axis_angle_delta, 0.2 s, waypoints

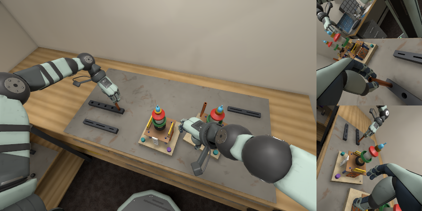R 412 -95 204, 0 0 -100, 65 76 0, 59, tips 12 4 104, 20 75 105, 5 75 105, -8 34 56. L 527 283 119, 0 0 -100, 30 95 0, 6, tips 13 -29 104, 20 -48 105, 5 -48 105, -8 -34 53. Base. Camera 219 -87 675, 50 23 -83, 32 -94 -7

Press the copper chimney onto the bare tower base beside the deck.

right position: 0.0 0.0 0.0; gripper: 5.9; thumb: 0.0 0.0 0.0; index: 0.0 0.0 0.0; middle: 0.0 0.0 0.0; ring: 0.0 0.0 0.0
left position: 0.0 0.0 0.2; rotation: 0.52 -0.73 0.45 0.2; gripper: 0.0; thumb: 0.0 -0.5 -0.1; index: -0.1 0.3 -0.1; middle: 0.0 0.3 -0.1; ring: 0.0 0.0 -0.2
base: 0.0 0.0 0.0
